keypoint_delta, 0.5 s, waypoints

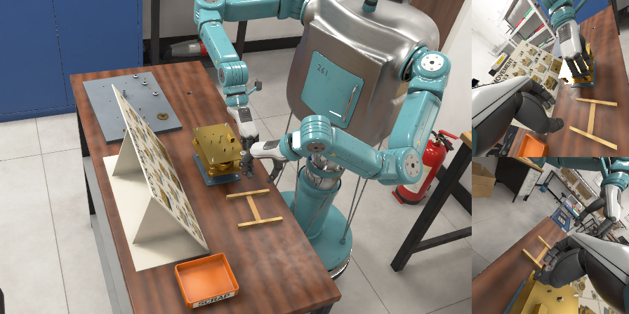R 140 923 1019, 2 100 -4, 38 -4 -93, 25, tips 25 27 125, 24 66 125, 6 67 126. L 169 861 864, 0 100 0, 92 0 -39, 33, tips 16 -23 124, 21 -71 126, 4 -71 126. Base. Camera 1892, 8 68 73, 99 -12 0

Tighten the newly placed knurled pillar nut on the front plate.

R494499498498501482503501517t491510500i499496500m500496500 L499500500504500498496500501t500501500i500500500m500500500 B500500500
